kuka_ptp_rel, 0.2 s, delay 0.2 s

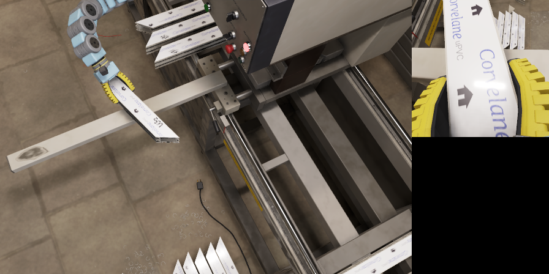R joints 78 -1 24 33 101 -29 125, 381 -249 983, 75 24 -62, 31 -95 0, 60. Torso joints 374. Base. Camera 1108 -342 2293, -31 21 -93, 45 89 5

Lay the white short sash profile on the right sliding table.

PTP_REL {A1 -4.35, A2 0.50, A3 -0.52, A4 -0.70, A5 1.25, A6 -1.50, A7 -3.40}
GRIP(50.4)
SET_torso({t1 1.0})
